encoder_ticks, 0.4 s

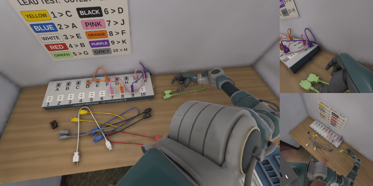R joints 139 133 -145 68 128 -58 -40, 275 -538 44, 26 66 -71, 94 -35 2, 27, tips 15 17 124, 15 76 125, 6 43 74, -10 41 66, -21 39 60. Torso joints 786. Base. Head -45 57. Camera 99 -56 694, 38 -38 -84, -71 -71 0
3632,3560,396,2822,3506,1388,1588,27,15,17,124,15,76,125,6,43,74,-10,41,66,-21,39,60,786,0,0,2048,1538,2700

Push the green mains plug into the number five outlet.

3679,3628,383,2857,3419,1415,1614,20,15,21,124,15,70,125,6,43,75,-10,41,66,-21,39,60,786,0,0,2048,1538,2700
